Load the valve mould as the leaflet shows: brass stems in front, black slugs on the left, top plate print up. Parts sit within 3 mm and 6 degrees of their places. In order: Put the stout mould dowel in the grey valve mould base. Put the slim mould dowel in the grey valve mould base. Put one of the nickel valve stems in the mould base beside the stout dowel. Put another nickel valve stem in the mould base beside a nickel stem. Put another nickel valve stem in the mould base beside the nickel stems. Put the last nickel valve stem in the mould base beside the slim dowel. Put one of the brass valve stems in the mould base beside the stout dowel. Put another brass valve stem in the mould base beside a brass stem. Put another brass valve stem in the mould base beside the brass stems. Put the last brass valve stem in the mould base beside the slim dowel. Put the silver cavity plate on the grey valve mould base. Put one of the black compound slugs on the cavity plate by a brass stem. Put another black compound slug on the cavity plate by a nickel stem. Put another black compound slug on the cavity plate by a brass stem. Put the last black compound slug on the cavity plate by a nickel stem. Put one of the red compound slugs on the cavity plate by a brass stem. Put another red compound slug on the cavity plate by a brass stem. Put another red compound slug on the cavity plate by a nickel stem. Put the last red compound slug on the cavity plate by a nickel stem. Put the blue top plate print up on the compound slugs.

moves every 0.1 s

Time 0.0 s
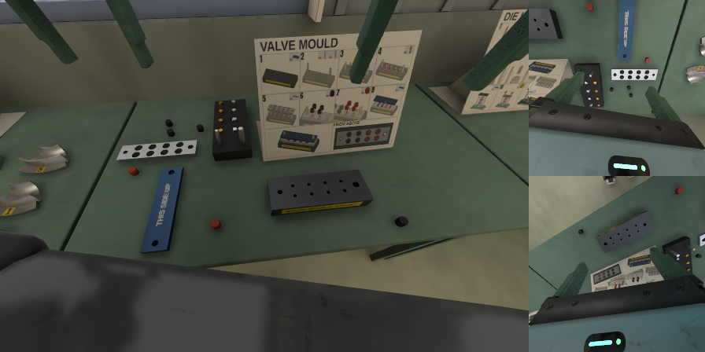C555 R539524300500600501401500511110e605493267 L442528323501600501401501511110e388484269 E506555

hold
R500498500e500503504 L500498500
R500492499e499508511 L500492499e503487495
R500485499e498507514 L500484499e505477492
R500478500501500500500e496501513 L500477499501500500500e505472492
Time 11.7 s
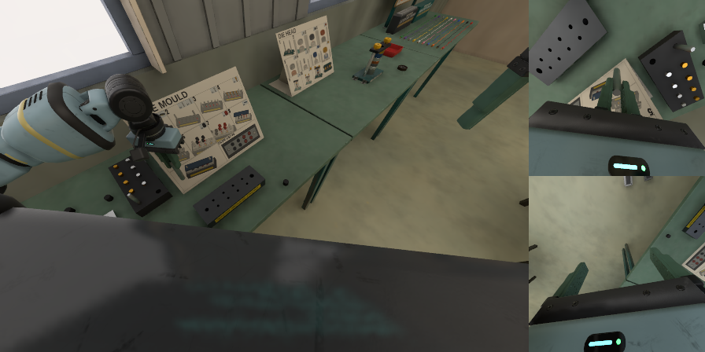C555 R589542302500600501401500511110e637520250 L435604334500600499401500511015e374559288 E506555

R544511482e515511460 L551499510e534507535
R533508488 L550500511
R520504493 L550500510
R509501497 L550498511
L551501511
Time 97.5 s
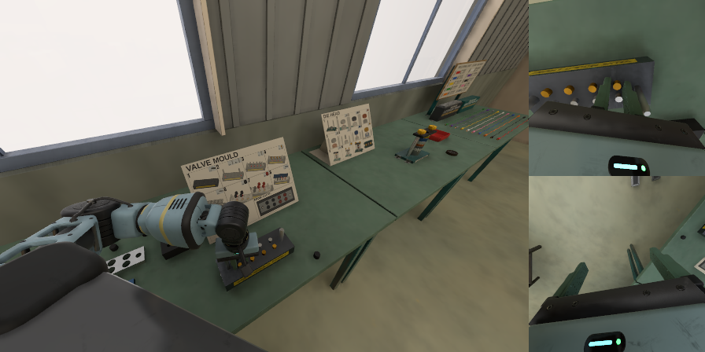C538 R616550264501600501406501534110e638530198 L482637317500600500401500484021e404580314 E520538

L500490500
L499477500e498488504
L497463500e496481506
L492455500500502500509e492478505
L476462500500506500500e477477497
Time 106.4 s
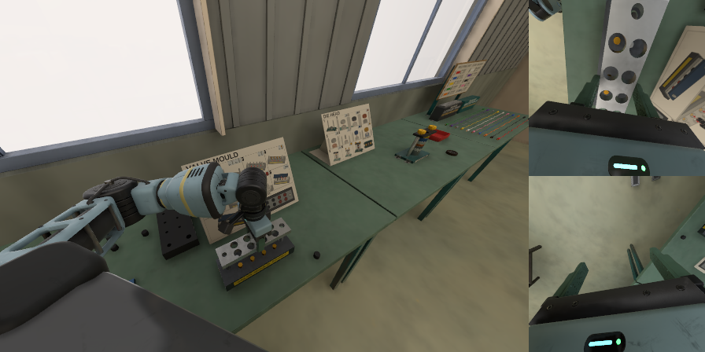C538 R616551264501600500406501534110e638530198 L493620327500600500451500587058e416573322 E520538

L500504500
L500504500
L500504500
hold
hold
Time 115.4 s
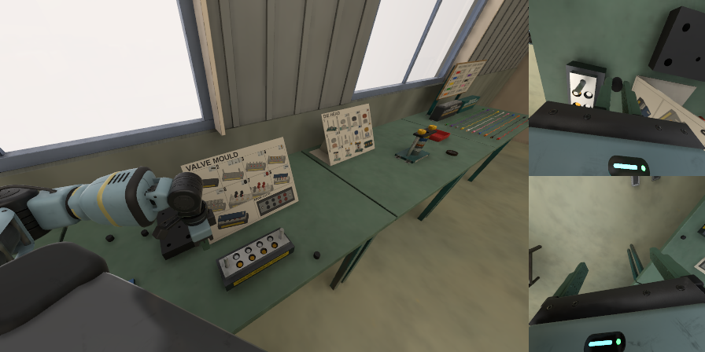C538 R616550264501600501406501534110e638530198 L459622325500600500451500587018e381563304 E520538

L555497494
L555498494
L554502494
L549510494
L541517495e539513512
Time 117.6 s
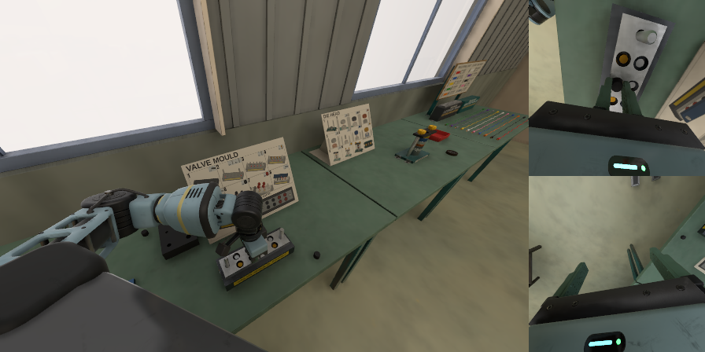C538 R616550264501600501406501534110e638530198 L491633322501600500451500587018e413578319 E520538

hold
hold
hold
hold
hold
L499490500
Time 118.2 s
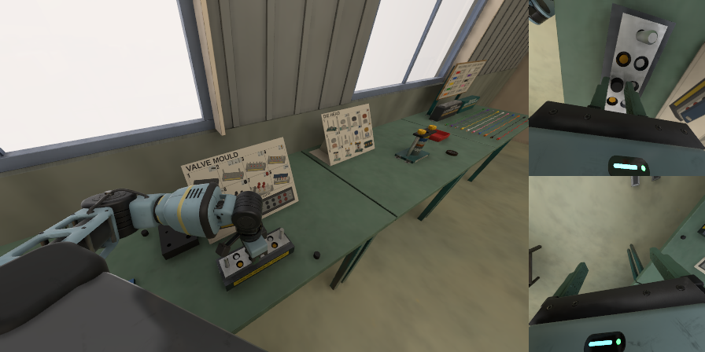C538 R616550264501600501406501534110e638530198 L491633322501600500451500587028e413578318 E520538

L497479501
L483473505500497500500
L467475509500494500505
L455485513500490500500
L450494514500487500504
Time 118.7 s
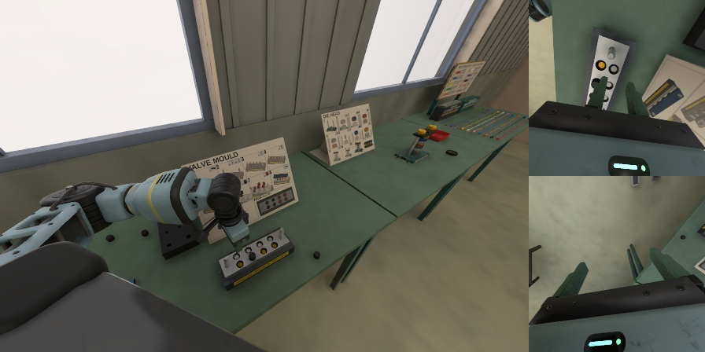C538 R616550264501600501406501534110e638530198 L476622326501600501441500581037e401571316 E520538

L449501514500485501500
L449503515500484501503e460483476
L449504515500484500500
L448503515500484500500
L448504514500484501500
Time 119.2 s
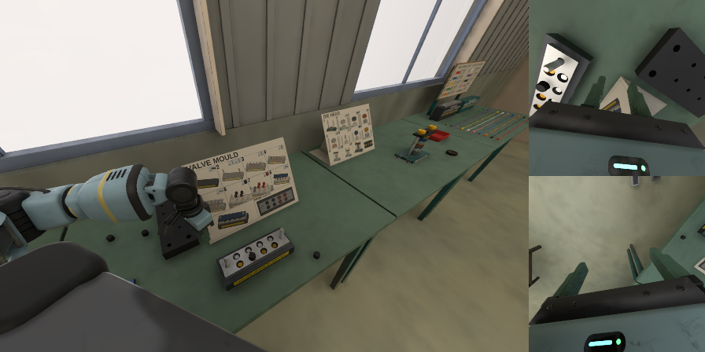C538 R616550264501600501406501534110e638530198 L451623333501600501422500562040e379563302 E520538

L449503514500484501500
L449504514500484500500
L449504515500484500500
L449504515500484501500
L449503515500484501500
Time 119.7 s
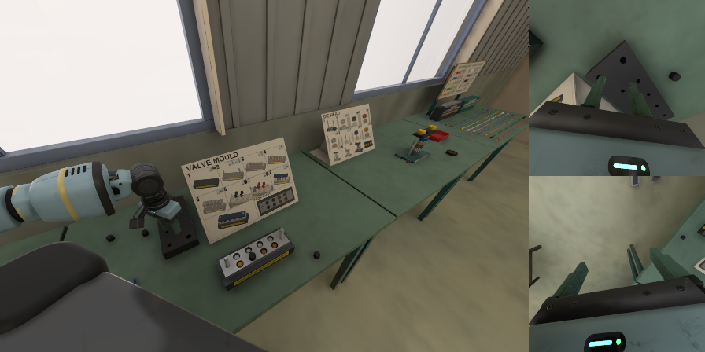C538 R616550264501600501406501534110e638530198 L420626342500600500406500533040e368555289 E520538

L449504514500484500500
L449505514500484500500
L449507514500484500500
L451510514500486500500
L458518512500490501500
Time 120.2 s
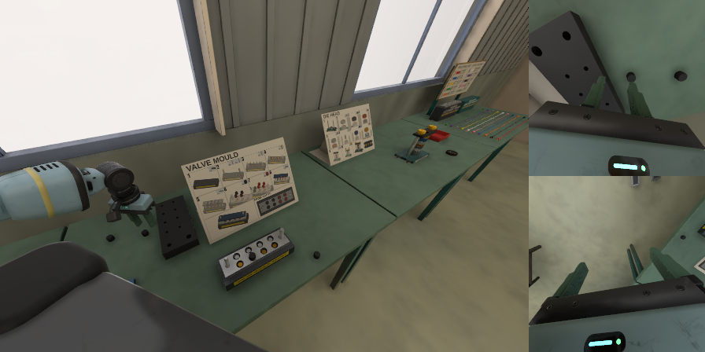C538 R616550264501600501406501534110e638530198 L393630350500600500400500505040e364550283 E520538

L467524509500494501500
L482522505500497500500
L494516502
L500509500
L500503500
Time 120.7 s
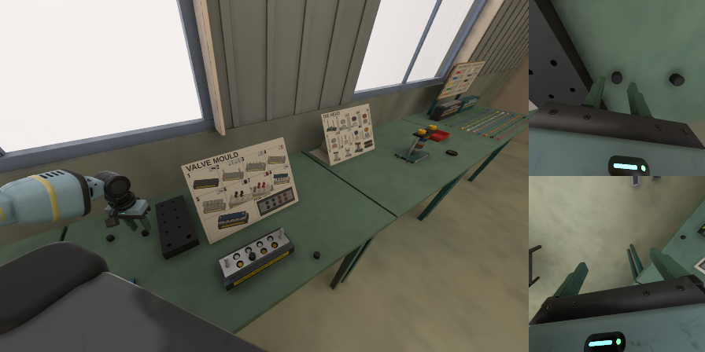C538 R616550264501600501406501534110e638530198 L386639352500600500400500501040e364553284 E520538

hold
hold
L501504500
L501508499
L500512499
L500513500
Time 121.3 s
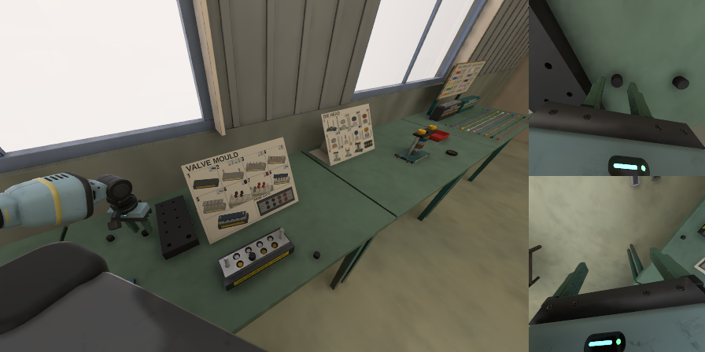C538 R616550264501600501406501534110e638530198 L386643352500600500400500501040e365554285 E520538

L500511500
L500507500
L500504500
hold
hold
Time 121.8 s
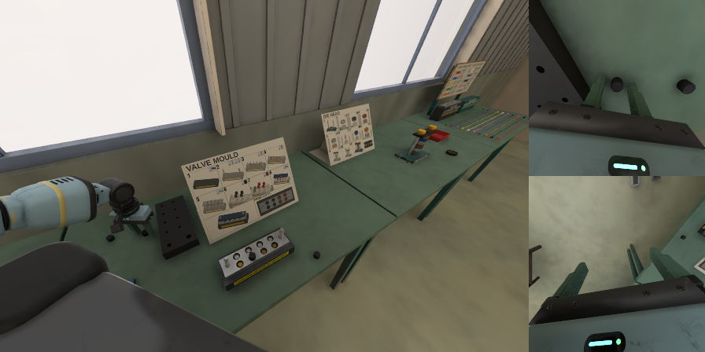C538 R616550264501600501406501534110e638530198 L386645352500600500400500501040e366556286 E520538

L500500500500500500460
hold
hold
hold
hold
hold
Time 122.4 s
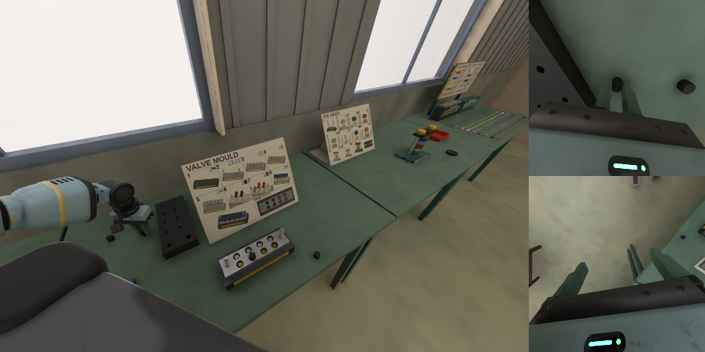C538 R616550264501600501406501534110e638530198 L386645352500600500400500501018e366556286 E520538

L501488500
L505476498
L519470491
L534472483500499500500
L544478479500498500500
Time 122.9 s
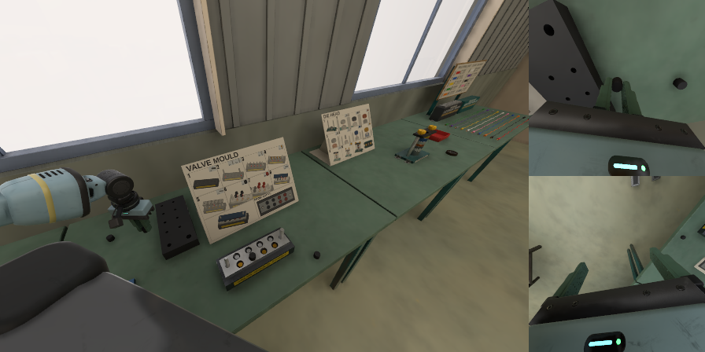C538 R616550264501600501406501534110e638530198 L394634348500600500400500501018e363551283 E520538

L548486478500497500500
L551491478500497500500
L552493478499497500500
L553493480499497499500e509509516
L553493482500497499500e513512520
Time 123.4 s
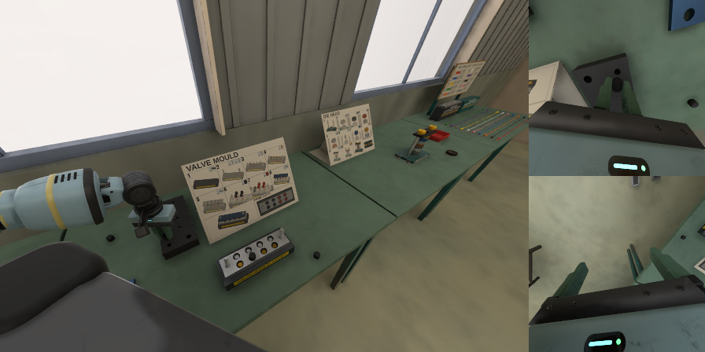C538 R616550264501600500406501534110e638530198 L418629337500600500400500496018e366553286 E520538

L554493485500497500500e517516524
L555494486499497500500
L555493490500497500500
L555494492500497499500
L556493495500497499500
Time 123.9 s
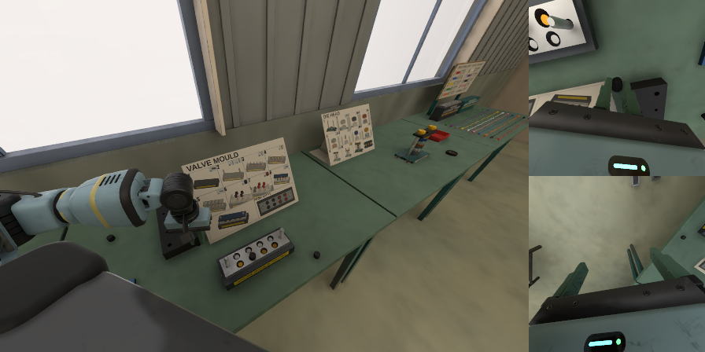C538 R616551264501600500406501534110e638530198 L448625330500600500400500490018e379564302 E520538

L556493496500497500500
L556495498500497500500e546516532
L555499499500498499500e548513528
L550507499500498499500
L543513499
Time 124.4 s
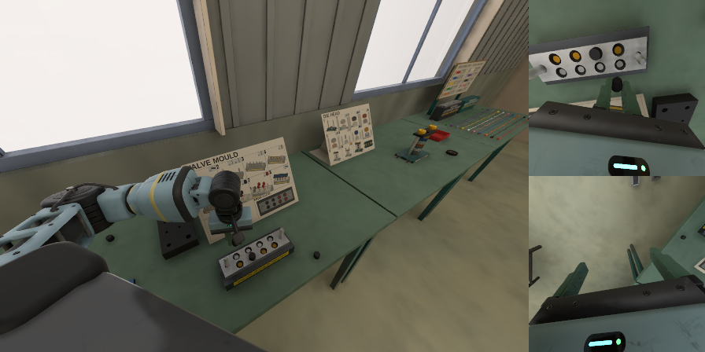C538 R616550264501600501406501534110e638530198 L480623328500600500401500485018e403573317 E520538

L526518498
L510516500
L501510500
hold
hold
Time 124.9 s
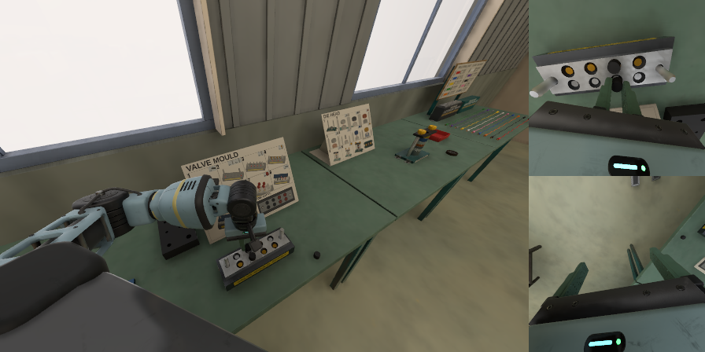C538 R616550264501600501406501534110e638530198 L487630328501600500401501484018e410577318 E520538

hold
L501502500
L501504501
L500506501
L500507502
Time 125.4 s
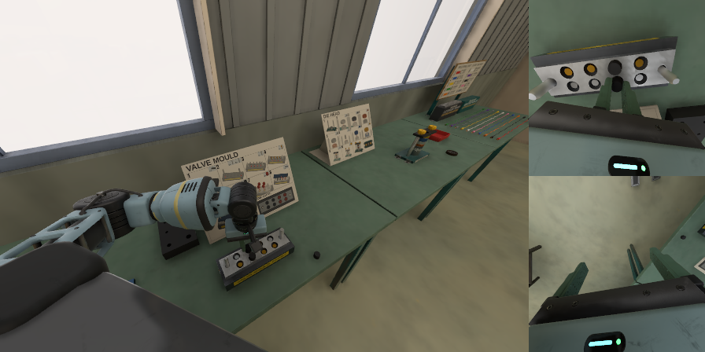C538 R616550264501600501406501534110e638530198 L487632328501600500401501484018e410578318 E520538

L500506501
L500504500
hold
L500501500
L500501500
hold
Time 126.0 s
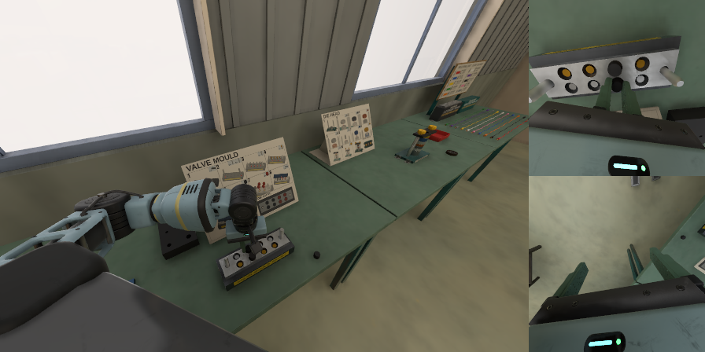C538 R616550264501600501406501534110e638530198 L488633328501600500401501484018e410579317 E520538

L500501500500500500510
hold
hold
hold
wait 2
L500489500
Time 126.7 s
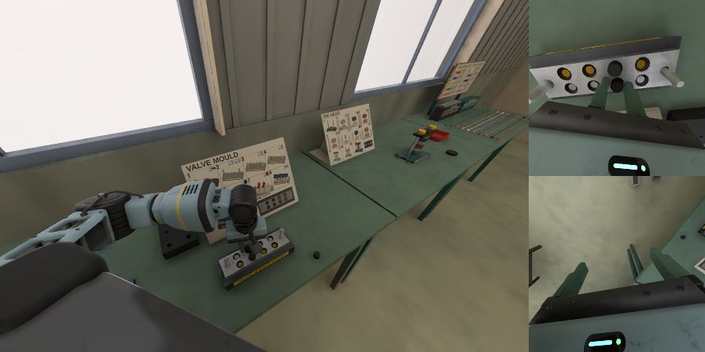C538 R616550264501600501406501534110e638530198 L487633328501600500401501484028e410579317 E520538

L497479500
L482474503
L466475505500500501505
L454483506e460480487
L449493506499500500507e455481480
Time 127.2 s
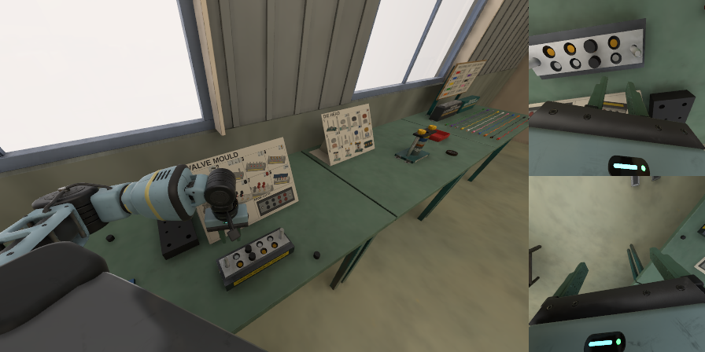C538 R616550264501600501406501534110e638530198 L472622330500600500401500484037e399571315 E520538

L447500507e455483475
L447502507500500500504e459483473
L447503507
L448503507
L448503507
